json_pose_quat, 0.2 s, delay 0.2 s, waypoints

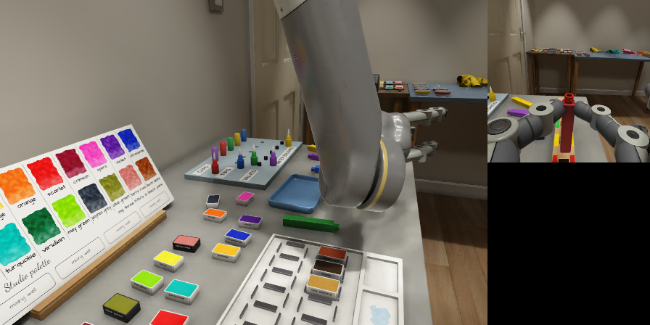R 258 -228 145, -37 -93 -5, -93 37 0, 9, tips 0 -17 174, 30 100 175, 0 15 177, -30 95 176. Base. Camera 465 394 302, 7 -94 -34, -100 -6 -4
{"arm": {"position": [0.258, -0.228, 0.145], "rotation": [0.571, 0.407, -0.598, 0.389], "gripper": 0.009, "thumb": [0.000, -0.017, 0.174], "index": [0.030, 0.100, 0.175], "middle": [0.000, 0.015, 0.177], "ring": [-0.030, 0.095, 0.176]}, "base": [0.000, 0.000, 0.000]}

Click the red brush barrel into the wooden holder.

{"arm": {"position": [0.258, -0.228, 0.129], "rotation": [0.569, 0.409, -0.599, 0.389], "gripper": 0.000, "thumb": [0.000, 0.012, 0.159], "index": [0.030, 0.099, 0.175], "middle": [0.000, -0.029, 0.149]}}
